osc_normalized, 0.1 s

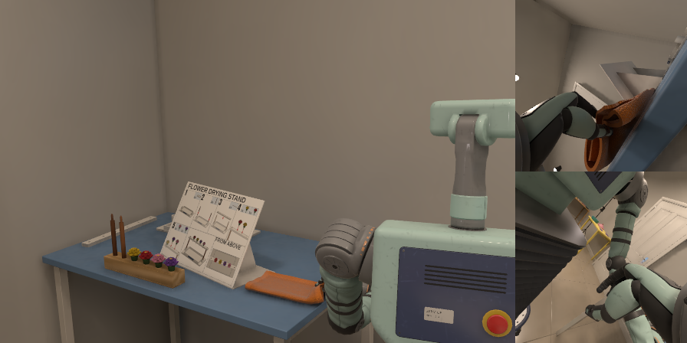R 351 25 95, -18 20 -96, -52 81 26, 15, tips 13 20 104, 13 59 105, 6 36 62. L 509 406 37, -21 86 -46, -12 -49 -86, 0, tips 13 -32 106, 14 -49 107, 5 -37 56. Base. Camera -1030 4 746, 91 35 -21, 36 -93 -2

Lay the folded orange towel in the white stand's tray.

[0.000, 0.000, 0.000, 0.000, 0.000, 0.000, 0.63, 0.000, 0.000, 0.000, 0.000, 0.000, 0.000, 0.000, 0.000, 0.000, 0.006, 0.007, 0.058, -0.047, 0.020, -0.012, 1.00, 0.000, 0.000, 0.000, 0.000, 0.000, 0.000, 0.000, 0.000, 0.000, 0.000, 0.000, 0.000]
